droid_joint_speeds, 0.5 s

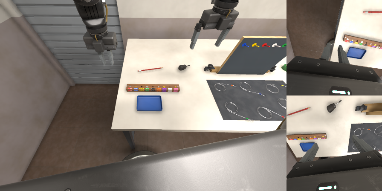R joints -42 144 51 94 -81 36 138, 522 -358 239, 0 0 -100, 0 -100 0, 110. L joints 125 4 -119 85 -67 37 157, 552 74 183, 0 0 -100, -21 -98 0, 25. Torso joints 616. Camera 121 -13 501, 56 -10 -82, -17 -98 0

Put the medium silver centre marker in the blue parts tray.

[0.00, 0.00, 0.00, 0.00, 0.00, 0.00, 0.00, 0.00, -0.27, -0.26, 0.03, 0.00, 0.14, -0.26, 0.09, 0.82, -0.001]
